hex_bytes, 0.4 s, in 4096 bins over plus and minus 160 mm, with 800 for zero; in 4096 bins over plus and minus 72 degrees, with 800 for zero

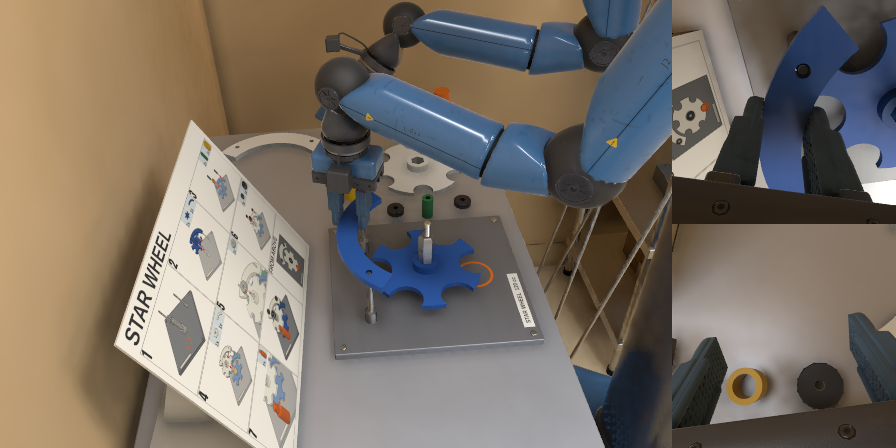R -51 644 1031, -62 77 -18, -27 0 96, 90. L -19 646 778, 0 100 0, 95 0 -32, 31. Base. Camera 1611, -4 65 76, 100 7 0

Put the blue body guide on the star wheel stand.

80080080080080080009F8017F78E6800800800FF1800800800
